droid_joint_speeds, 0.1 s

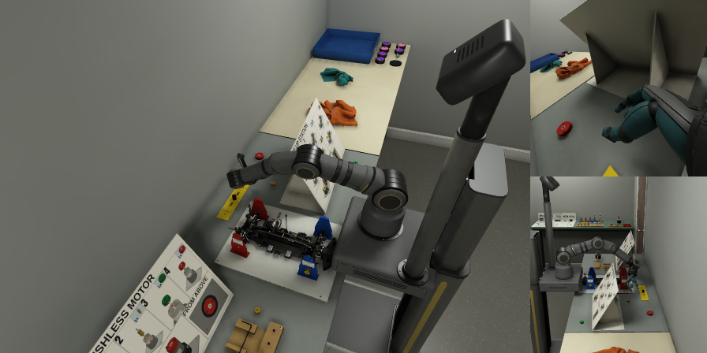R joints -12 64 -14 64 138 -77 25, 563 -146 96, 44 -72 -53, -89 -41 -19, 20, tips 13 16 105, 13 62 105, 6 36 62. Torso joints 583. Base. Camera 74 822 1066, 32 -66 -68, -92 -39 -6

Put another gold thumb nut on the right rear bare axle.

[0.24, 0.49, 0.23, -0.62, 0.36, -0.66, -0.28, 0.75, 0.000, 0.000, 0.000, 0.000, 0.000, 0.000, 0.000, 0.000, 0.000, 0.000, 0.000, 0.000, 0.00]
